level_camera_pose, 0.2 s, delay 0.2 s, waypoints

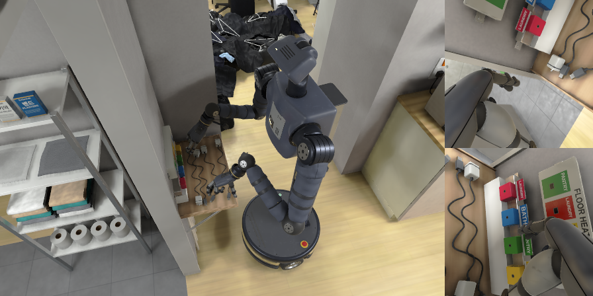R -217 1209 1014, -33 93 19, -50 0 -87, 96, tips 15 -12 123, 24 105 124, 6 106 125, -10 40 66, -21 39 60. L -74 1209 708, -7 93 -37, 99 0 -17, 96, tips 15 12 123, 24 -105 124, 6 -106 125, -10 -40 66, -21 -39 60. Base. Camera 1385, -5 78 63, 100 6 0
R446802503467593519450500413096t500500500i500500500m500500500r500500500l500500500 L481802427493593463599500483096t500500500i500500500m500500500r500500500l500500500 B500500500

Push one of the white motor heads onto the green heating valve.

Ri499500500r500499501l500500501 Li499500500 B501500440
